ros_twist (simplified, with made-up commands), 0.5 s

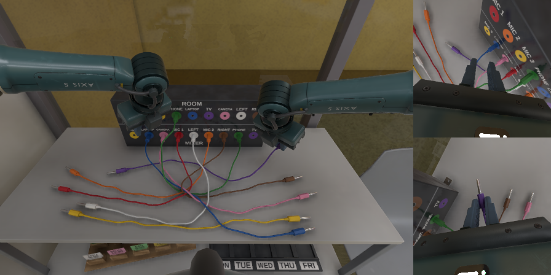R 523 -206 899, 33 -36 -87, -73 -68 0, 13. L 534 172 946, 35 32 -88, 67 -74 0, 23. Base. Head 0 41. Camera 113 0 1282, 75 0 -66, 0 -100 0

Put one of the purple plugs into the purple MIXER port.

right_twist: {linear: {x: 0.002, y: 0.077, z: -0.021}, angular: {x: -0.01, y: 0.00, z: 0.64}}
right_gripper: {position: 0.000}
left_twist: {linear: {x: -0.025, y: 0.086, z: -0.064}, angular: {x: 0.00, y: 0.00, z: 0.71}}
left_gripper: {position: 0.023}
cmd_vel: {linear: {x: 0.000, y: 0.000}, angular: {z: 0.000}}
head: {pan: 0.00, tilt: 0.00}
